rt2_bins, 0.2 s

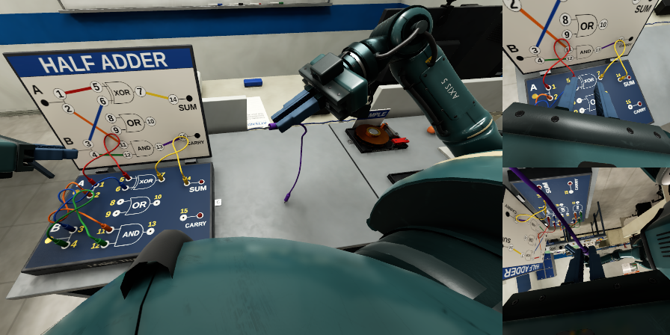R 328 -180 343, 4 85 -52, -100 5 0, 11. L 510 241 258, 55 -45 -71, -64 -77 0, 30. Base. Head -22 50. Camera 101 -29 535, 60 -24 -77, -38 -93 0

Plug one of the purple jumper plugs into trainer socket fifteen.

0 130 135 104 122 130 133 255 128 128 128 128 128 128 186 128 128 128 128 128
